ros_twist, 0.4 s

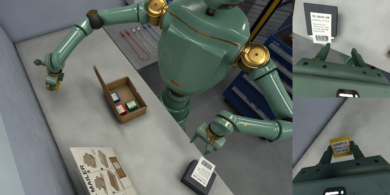R 535 -560 91, 17 -31 -94, -85 -53 2, 55. L 400 258 158, 20 -4 -98, -17 -99 0, 68. Base. Camera 790 136 945, -49 -23 -84, -56 83 10

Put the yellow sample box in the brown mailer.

right_twist: {linear: {x: 0.000, y: 0.000, z: 0.000}, angular: {x: 0.00, y: 0.00, z: 0.00}}
right_gripper: {position: 0.042}
left_twist: {linear: {x: 0.000, y: 0.000, z: 0.000}, angular: {x: 0.00, y: 0.00, z: -0.01}}
left_gripper: {position: 0.068}
cmd_vel: {linear: {x: -0.045, y: 0.007}, angular: {z: -0.482}}
